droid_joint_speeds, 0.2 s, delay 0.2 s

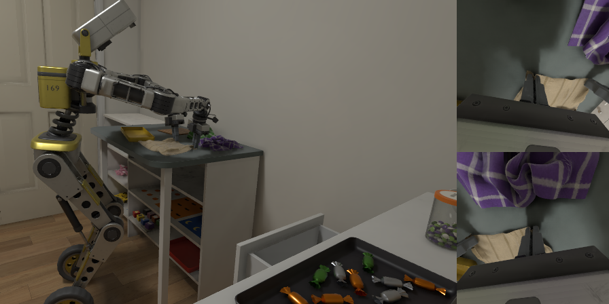R joints 75 16 -81 65 84 -84 22, 523 -50 818, -7 16 -98, 42 -89 -18, 2. L joints 84 37 -99 101 84 -65 90, 453 92 820, 9 -23 -97, 42 -87 24, 2. Torso joints 356. Base. Camera 191 -1490 1142, 32 92 -23, 95 -31 7

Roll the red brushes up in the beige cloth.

[0.02, -0.13, 0.02, -0.26, 0.01, -0.01, -0.14, 0.95, -0.01, -0.03, 0.03, -0.15, 0.05, -0.01, -0.13, 1.00, 0.000, 0.000, 0.000, 0.00]
